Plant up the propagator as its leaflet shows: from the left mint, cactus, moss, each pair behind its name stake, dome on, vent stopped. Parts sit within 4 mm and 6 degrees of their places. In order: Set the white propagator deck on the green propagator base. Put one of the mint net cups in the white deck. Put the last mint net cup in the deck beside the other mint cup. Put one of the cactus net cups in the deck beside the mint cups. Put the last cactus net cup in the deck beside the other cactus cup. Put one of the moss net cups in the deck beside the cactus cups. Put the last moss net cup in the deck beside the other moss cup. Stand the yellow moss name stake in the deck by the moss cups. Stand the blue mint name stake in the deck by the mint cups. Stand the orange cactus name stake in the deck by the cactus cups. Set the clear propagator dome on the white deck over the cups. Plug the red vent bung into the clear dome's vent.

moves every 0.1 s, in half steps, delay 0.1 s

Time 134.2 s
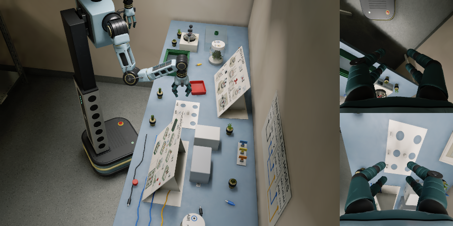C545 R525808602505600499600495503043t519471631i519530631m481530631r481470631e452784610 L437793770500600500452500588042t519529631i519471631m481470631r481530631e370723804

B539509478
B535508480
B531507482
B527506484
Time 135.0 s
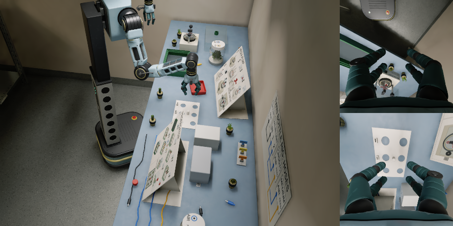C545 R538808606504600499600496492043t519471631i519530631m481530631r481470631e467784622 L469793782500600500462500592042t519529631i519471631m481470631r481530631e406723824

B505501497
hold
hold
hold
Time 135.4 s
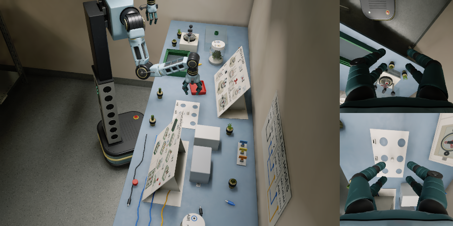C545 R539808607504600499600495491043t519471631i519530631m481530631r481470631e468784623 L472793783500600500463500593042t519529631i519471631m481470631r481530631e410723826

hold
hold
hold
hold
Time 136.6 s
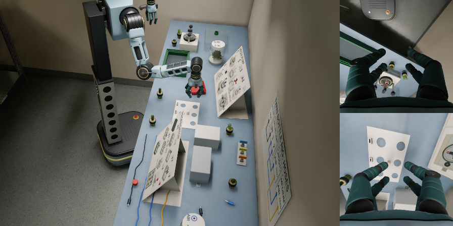C545 R544817608501600500600499505031t519476631i519523630m481523630r481477630e470782619 L472793783500600500463500593042t519529631i519471631m481470631r481530631e410723826

R504514502
Rt500501499r500499500
hold
hold
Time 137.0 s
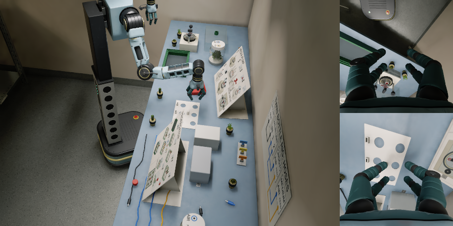C545 R545821609500600500599500511034t519475631i519525631m481525631r481475631e471780616 L472793783500600500463500593042t519529631i519471631m481470631r481530631e410723826

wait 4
R496498501
hold
hold
hold
B500501499
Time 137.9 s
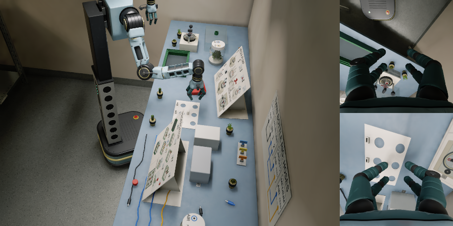C545 R545821609500600500599500511034t519475631i519525631m481525631r481475631e470780616 L472793783500600500463500593042t519529631i519471631m481470631r481530631e410723826

B505506490
B513515473
R500498503 B521525456
B527532445
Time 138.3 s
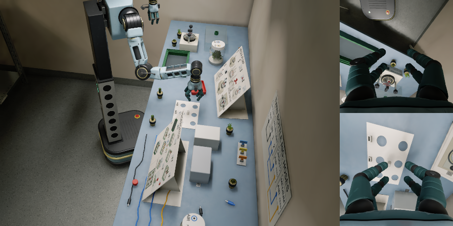C545 R541821606500600501600500505034t519475631i519525631m481525631r481475631e469780618 L478792784500600500468500595042t519529631i519471631m481470631r481530631e416723829

B529534441
B527532444
B522526454
B515516470
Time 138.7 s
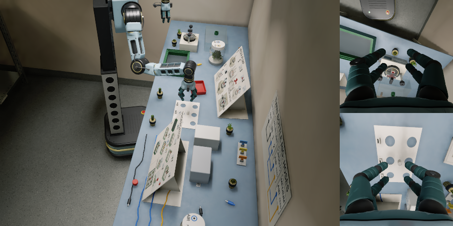C545 R532820606500600500599500488034t519475631i519525631m481525631r481475631e461780628 L500793792500600499485501599042t519529631i519471631m481470631r481530631e445723845

hold
hold
hold
hold
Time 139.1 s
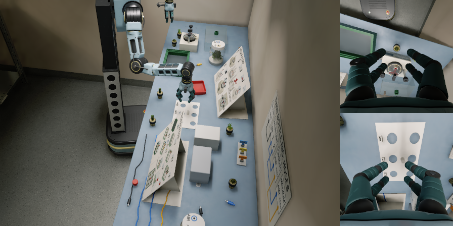C545 R529821603500600500599500485034t519475631i519525631m481525631r481475631e459780630 L504792790500600500488500599042t519529631i519471631m481470631r481530631e455723848

hold
hold
hold
hold
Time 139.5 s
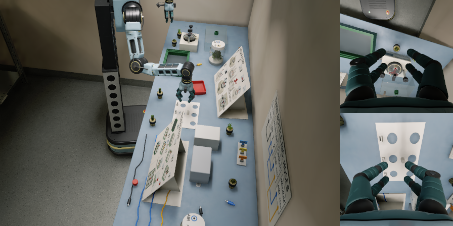C545 R530821604500600500599500485034t519475631i519525631m481525631r481475631e459780630 L504793791500600500488500599042t519529631i519471631m481470631r481530631e455723848

hold
R509520501e513514501 L505508510500508500500e497514501
R525540506 L517522525500518500500
R535552508 L533540545500532500500
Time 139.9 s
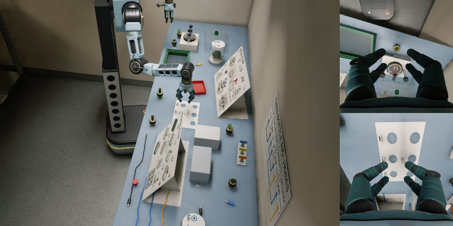C545 R530822604500600500599500485034t519475631i519525631m481525631r481475631e459781630 L504793791500600500490500599042t519529631i519471631m481470631r481530631e455723848

R535550508 L541550558500542500500
R523536505 L545558567501548498500
L546560570501550498500
R502506501 L547560571501550498500
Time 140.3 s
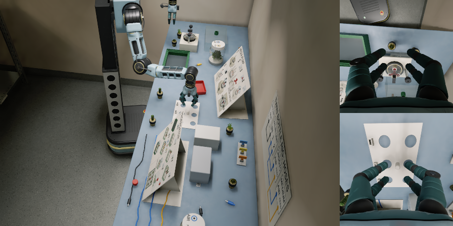C545 R536830605500600500599500485034t519475631i519525631m481525631r481475631e464782631 L511802800499600499513501599042t519529631i519471631m481470631r481530631e454726848

L549562572501550498500
L551562573501552498500
L552562571501552498500
L548562569501550498500
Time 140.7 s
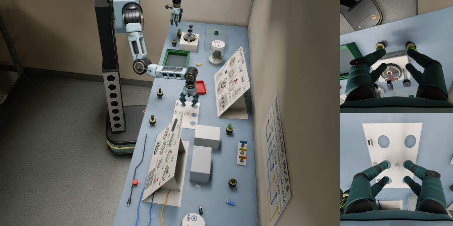C545 R536830605500600500599500485034t519475631i519525631m481525631r481475631e464782631 L521813813499600499543501590042t519529631i519471631m481470631r481530631e458729847

L544562561502544497500
L530560546502532497500
L518556528501520498500e528514487
L507538514
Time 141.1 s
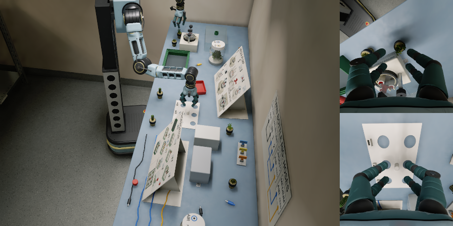C545 R536830605500600500599500485034t519475631i519525631m481525631r481475631e464782631 L526822821500600500560500580042t519529631i519471631m481470631r481530631e462731845

L503520507501504498500
hold
hold
hold
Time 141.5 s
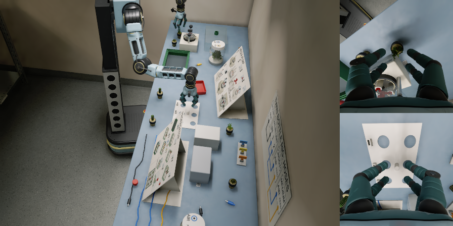C545 R536830605500600500599500485034t519475631i519525631m481525631r481475631e464782631 L527825822500600500562500578042t519529631i519471631m481470631r481530631e464732844

hold
hold
L498500499
L499500497
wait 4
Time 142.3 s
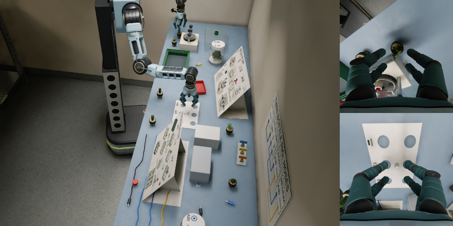C545 R536830605500600500599500485034t519475631i519525631m481525631r481475631e464782631 L527826822500600500562500578042t519529631i519471631m481470631r481530631e464732844

R502496497499498497500
R515486491497492491500e501492484
R534472481494484484500e498480466
R552454474490472475500e496464443
R569438473487460468500e494448427
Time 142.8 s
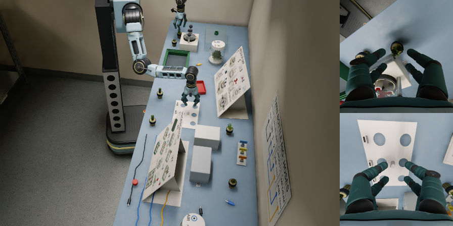C545 R539828603505600498599494490034t519475631i519525631m481525631r481475631e464781629 L527826822500600500562500578042t519529631i519471631m481470631r481530631e464732844

R581426481484450461500e492430412
R587418494485442460500e493410403
R581416511487436461500e494390401
R567420529491434466500e498370404 L497498501
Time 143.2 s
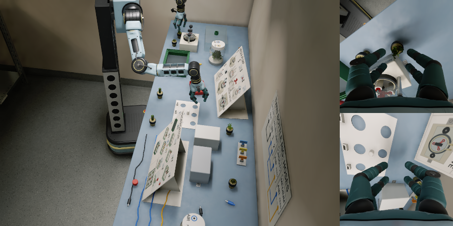C545 R553816600526596494595475518034t519475631i519525631m481525631r481475631e463771616 L527826822500600500562500578042t519529631i519471631m481470631r481530631e464732844

R548430543497436472500e501352413
R529444547500442478500e509340427
R510456544503452485500e514332445
R494468532504464491500e518334464 L497500501
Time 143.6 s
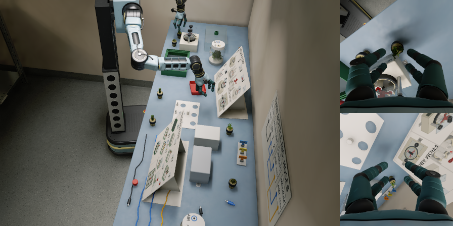C545 R562806606541591502579463550034t519475631i519525631m481525631r481475631e463749602 L527825822500600500562500578042t519529631i519471631m481470631r481530631e464732844

R483474515504476493500
R478476498503486495500
R478476483500494496500e524370511
R478476474496500495500e524390518
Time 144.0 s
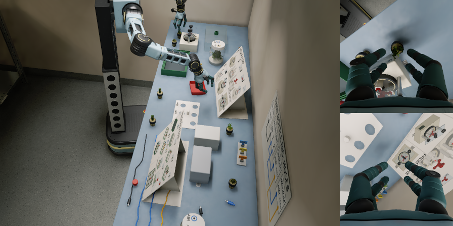C545 R560802609544589509570459559034t519475631i519525631m481525631r481475631e466723597 L527826822500600500562500578042t519529631i519471631m481470631r481530631e464732844

R482480472495504497500e522412521
R487482475495504497500e517438518
R492488483e513464513
R495492490498502499500e507482507
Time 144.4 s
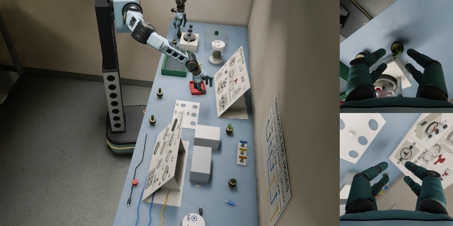C545 R558798605546588506569459559034t519475631i519525631m481525631r481475631e469707600 L527826822500600500562500578042t519529631i519471631m481470631r481530631e464732844

Re505494503
hold
R497498501
hold
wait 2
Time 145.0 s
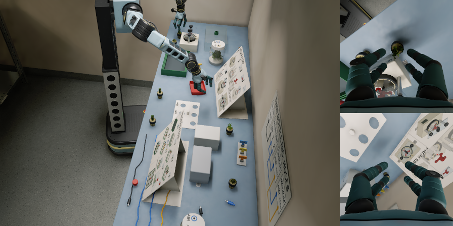C545 R558798604546588506570460559034t519475631i519525631m481525631r481475631e470704601 L527826822500600500562500578042t519529631i519471631m481470631r481530631e464732844

R498496503502500497500
R502492508507502493500
R507488514514504485500e487508494
R514480519523506479500e484512492
R522474521528510471500e476516489
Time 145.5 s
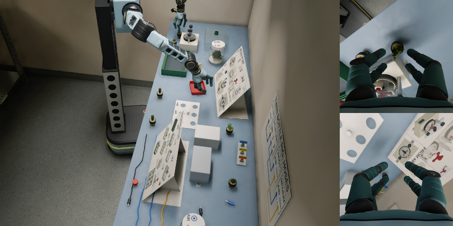C545 R559797605549587508569455557034t519475631i519525631m481525631r481475631e469705601 L527826822500600500562500578042t519529631i519471631m481470631r481530631e464732844

R529466518534518462500e471526486
R536460511534526455500e471530486
R539458499533536452500e466536486
R537464483529544455500e471544486
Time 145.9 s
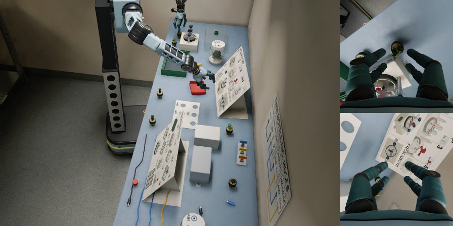C545 R564792608566573517563434542034t519475631i519525631m481525631r481475631e465708599 L527826822500600500562500578042t519529631i519471631m481470631r481530631e464732844

R528478471525554461500e477550488
R518500457519562474500e485552490
R500526441513570491500e491554492
R479554429506572513500e497550493
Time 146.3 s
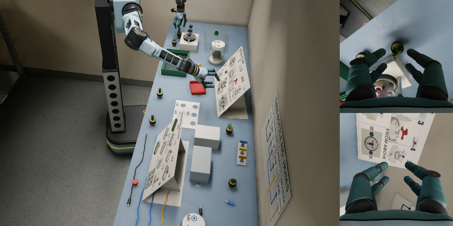C545 R570787604584554506553416515034t519475631i519525631m481525631r481475631e460715597 L527825822500600500562500578042t519529631i519471631m481470631r481530631e464732844

R454576430499568535500e507542497
R431596448500558555500e512538500 Le502500497
R411604479504544571500e518532502
R400602514513528580500e523528505
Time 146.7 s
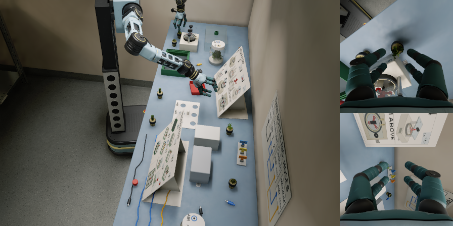C545 R565798592574564477564423491034t519475631i519525631m481525631r481475631e460722596 L527826822500600500562500578042t519529631i519471631m481470631r481530631e464732844

R396590547520512584500e525522506
R396572569526500581500
R403550580531490574500
R415530581532484565500
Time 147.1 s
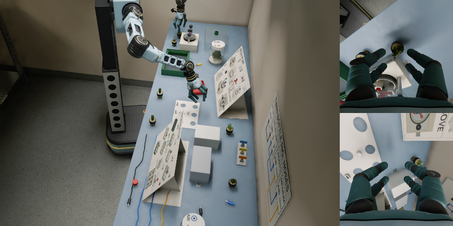C545 R549814596537590476588458478034t519475631i519525631m481525631r481475631e463725597 L527826822500600500562500578042t519529631i519471631m481470631r481530631e464732844

R430514576532482554500
R446504562528484542500
R461500546520488527500e513506501
R477498525512492518500e509504501
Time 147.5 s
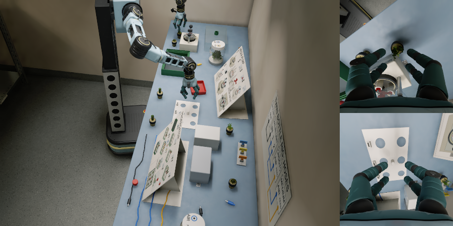C545 R536818609507600494598492482034t519475631i519525631m481525631r481475631e466727597 L527826822500600500562500578042t519529631i519471631m481470631r481530631e464732844

R488498511e507502500
Re504502500
hold
hold
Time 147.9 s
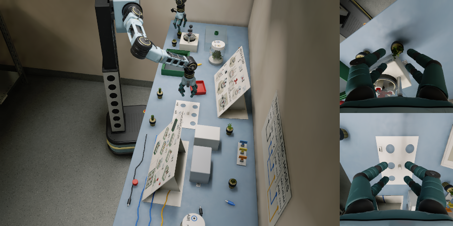C545 R533818612500600500599500486034t519475631i519525631m481525631r481475631e467727598 L527826822500600500562500578042t519529631i519471631m481470631r481530631e464732844

hold
hold
R504506486 L497510505
R509518470 L497526508
R513538461501502498500 L497554508
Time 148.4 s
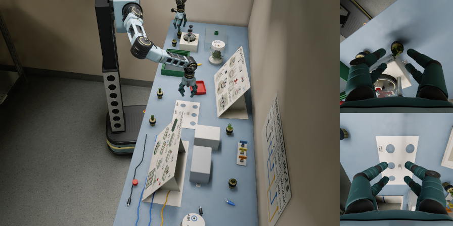C545 R534818612500600500599500485034t519475631i519525631m481525631r481475631e467728598 L527826822500600500562500578042t519529631i519471631m481470631r481530631e464732844

R513556458 L498576503498502499500
R509560470 L497580501
R504554483 L497568501
R500534493498500499500 L497544501
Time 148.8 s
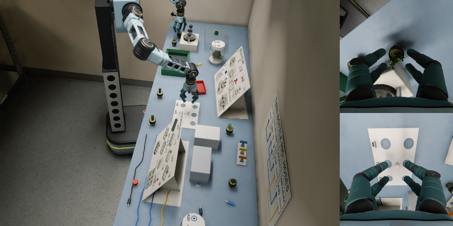C545 R536826606500600501599500485034t519475631i519525631m481525631r481475631e470731599 L527836823500600500563500578042t519529631i519471631m481470631r481530631e467737841

hold
hold
R497500501
hold
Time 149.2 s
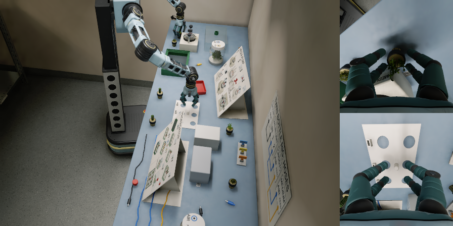C545 R536830605500600500599500485034t519475631i519525631m481525631r481475631e472733600 L527842823500600500563500578042t519529631i519471631m481470631r481530631e469739840

hold
R499516502 Lt500495500i500505500m500505500r500495500
R499534502 L497500501
R499556502 Lt500495500i500505500m500505500r500495500
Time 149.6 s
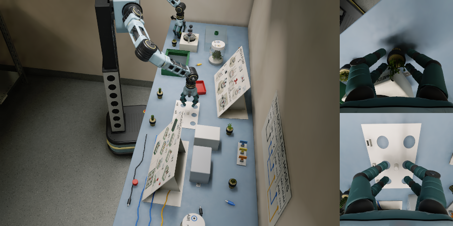C545 R536831605500600500599500485034t519475631i519525631m481525631r481475631e472733600 L527842823500600500563500578039t519527631i519472631m481472631r481528631e469739840

R496570502 Lt500495500i500505500m500505500r500495500
R497566501 Lt500495500i500505500m500505500r500495500
R497554501498500499500 Lt500495500i500505500m500505500r500495500
R497534501 L497498501t500495500i500505500m500505500r500495500
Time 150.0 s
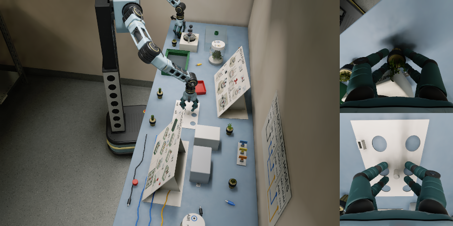C545 R536842605500600500599500485034t519475631i519525631m481525631r481475631e476738602 L527842823500600500563500578027t519521631i519478631m481478631r481522631e469739840

Lt500495500i500505500m500505500r500495500
Lt500499499i500502499m500502499r500498499
Lt500496498i500508497m500509497r500493497
Lt500492497i500514495m500515495r500487495
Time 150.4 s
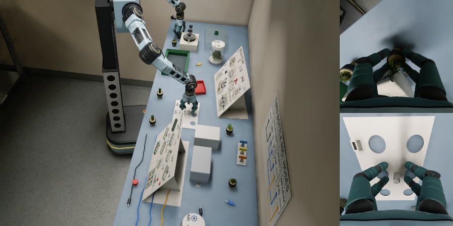C545 R536845605500600500599500485034t519475631i519525631m481525631r481475631e477740603 L527842823500600500563500578022t519519631i519480631m481479632r481520631e469739840

Lt500489496i500517494m500518493r500483494
Li500515495m500516494
L498496499t500491497m500516494
L497480501
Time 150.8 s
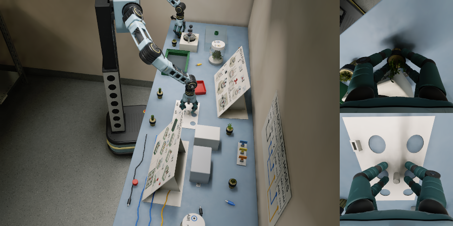C545 R536845605500600500599500485034t519475631i519525631m481525631r481475631e477740603 L527842823500600500563500578017t519517630i519483630m481481631r481519631e469739840

L499458502
L499428502
L497402501e474456522
L497382501502500501500
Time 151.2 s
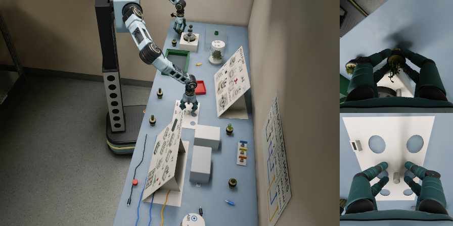C545 R536845605500600500599500485034t519475631i519525631m481525631r481475631e477740603 L527834823501600500563500578017t519516630i519483631m481481631r481519631e467737842

L498376499
L497392501
L497416501
L497448501
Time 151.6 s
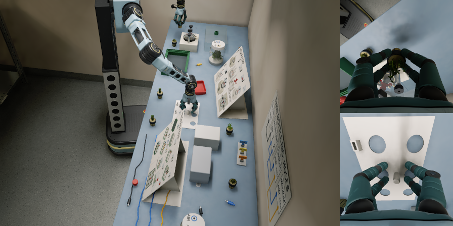C545 R536845605500600500599500485034t519475631i519525631m481525631r481475631e478740603 L527816823501600501563499578017t519516630i519483631m481481631r481519631e461730845

hold
hold
hold
hold
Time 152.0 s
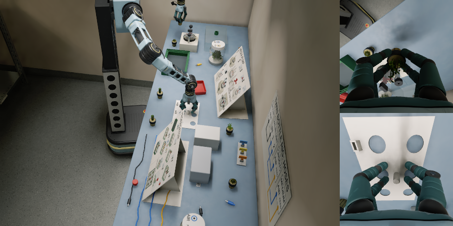C545 R536845605500600500599500485034t519475631i519525631m481525631r481475631e478740603 L527811823500600500563500578017t519516630i519483631m481481631r481519631e460728846

Rt500504500i500494500m500494500r500505500
R497500501
Rt500504500
Rt500504500i500494499m500494499r500505500
Rt500504500i500494500m500494500r500505500
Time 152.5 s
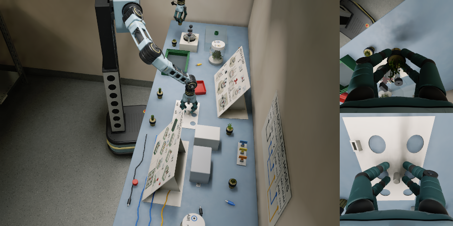C545 R536845605500600500599500485025t519479631i519520631m481520631r481479631e478740604 L527811823500600500563500578017t519516630i519483631m481481631r481519631e460728846

Rt500504500
Rt500504500i500495500m500495500r500505500
Rt500504500i500495500m500495500r500505500
Rt500504500i500495500m500500499
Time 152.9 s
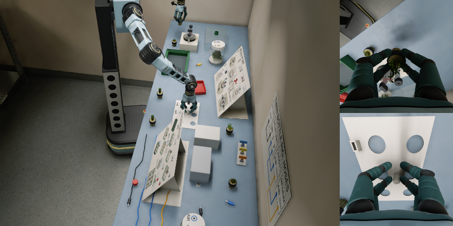C545 R536845605500600500599500485015t519484631i519515631m481515631r481484631e478740604 L527811823500600500563500578017t519516630i519483631m481481631r481519631e460728846

Rt500504501i500495500m500501500r500499500
Rt500504501i500495500r500499500
R500498500t500505500i500495500
Rt500506500i500495500 Lt499493498i501514495m501516494r501484494
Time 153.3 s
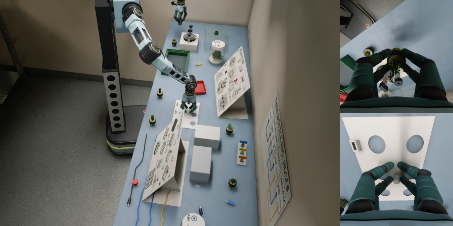C545 R536845605500600500599500485004t519488631i519509631m481516631r481484631e478740604 L527811823500600500563500578017t519516630i519483631m481481631r481519631e460728846

Rt500506500
R497498501t500505498i500492497m500491497r500510497
R497494501t500506496i500490494m500488495r500513495
R497474501t500501498i500495497m500494498r500506498 Li501513495m501516493r501484494
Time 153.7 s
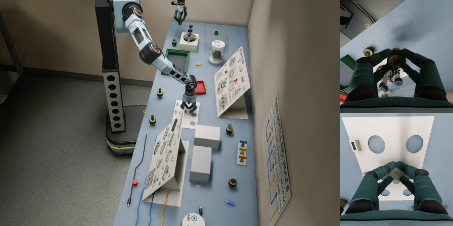C545 R536845605500600500599500485000t519493632i519506632m481515631r481484631e478740604 L527811823500600500563500578017t519517630i519483630m481481631r481519631e460728846

R497448501 Li501513495m501516493r501484494
R497412501i500497498 Li501513495m501516494r501484494
R496384502
R497374512
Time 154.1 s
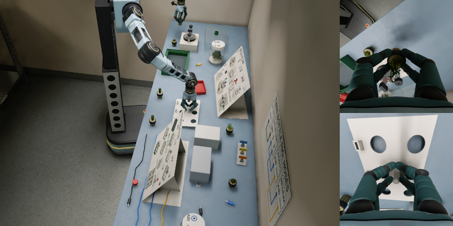C545 R536839605501600500599499485000t519492631i519505631m481514631r481485631e475737602 L527811823500600500563500578017t519517630i519483630m481482631r481519631e460728846

R498380529 Li501513495m501516494r501484494
R499408561 Li501513495m501516494r501484494
R499440594 Li501513495m501516494r501484494
R498468622 Li501513495m501516494r501484494
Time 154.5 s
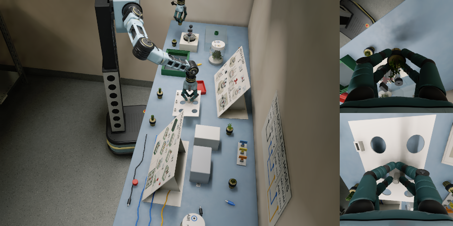C545 R536820609501600500599499485000t519492631i519506630m481514631r481485631e469729598 L527811823500600500563500578017t519517630i519483630m481482631r481519631e460728846

R498484639 Li501513495m501516494r501484494
R497492645 Li501513495m501516494r501484494
R496496650e556526524 Li501513495m501516494r501484494
R496496650 Li501513495m501516494r501484494
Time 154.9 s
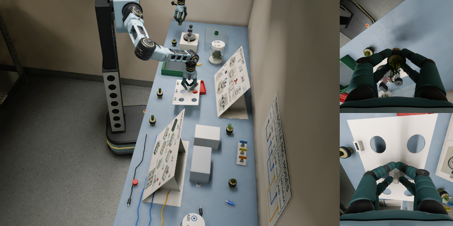C545 R536817630500600499599499485000t519492631i519506630m481514631r481485631e472731600 L527811823500600500563500578017t519517630i519483630m481482631r481519631e460728846

R496496650 Li501513495m501516494r501484494
R492496649 Li502513495m502516494r502484494
R488498652 Li502513495m502516494r502484494
R480498649 Li502513495m502516494r502484494
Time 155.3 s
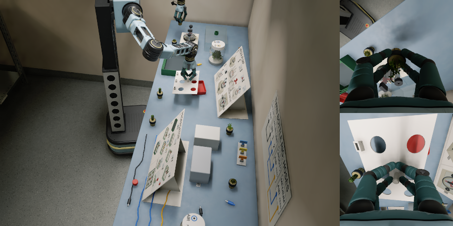C545 R536816654500600499599500485000t519492631i519506630m481514631r481485631e483736605 L527811823500600500563500578017t519517630i519483630m481482631r481519631e460728846

R471498648 Li502513495m502516494r502484494
R462498644 Li502513495m502516494r502484494
R453496643e562536573 Li502513495m502516494r502484494
R444498640e559534578 Li502513495m502516494r502484494
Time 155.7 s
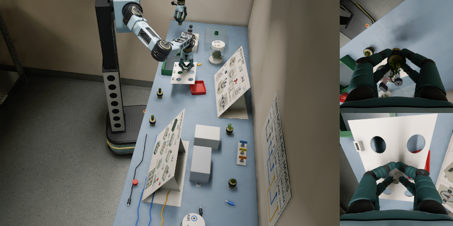C545 R533816678500600499599500485000t519492631i519506630m481514631r481485631e494743615 L527811823500600500563500578017t519517630i519483630m481482631r481519631e460728846

R435498634 Li502513495m502516494r502484494
R429498633 Li502513495m502516494r502484494
R424498629 L497498498i502513495m502516494r502484494
R422496628502500501500 Li502513495m502516494r502484494
